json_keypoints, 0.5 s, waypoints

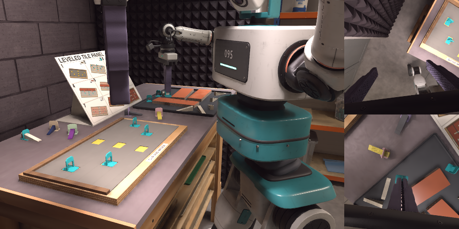R 195 -520 1002, 0 0 -100, 9 -100 0, 3. L 458 267 1193, 0 0 -100, 0 -100 0, 128. Base. Camera 475 686 1277, -23 -92 -31, -97 24 -1
{"right": {"points": [195.1, -520.4, 1121.6, 194.2, -508.5, 1001.6, 196.2, -531.4, 1001.5]}, "left": {"points": [457.4, 267.5, 1312.5, 457.7, 193.5, 1192.6, 457.4, 341.5, 1192.5]}, "base": [0.0, 0.0, 0.000]}

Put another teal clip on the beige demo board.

{"right": {"points": [326.2, -382.4, 1120.9, 327.8, -372.4, 1001.0, 324.0, -392.0, 1000.9]}, "left": {"points": [457.6, 267.5, 1312.5, 457.9, 193.5, 1192.5, 457.6, 341.5, 1192.5]}, "base": [-0.1, 0.0, 0.000]}
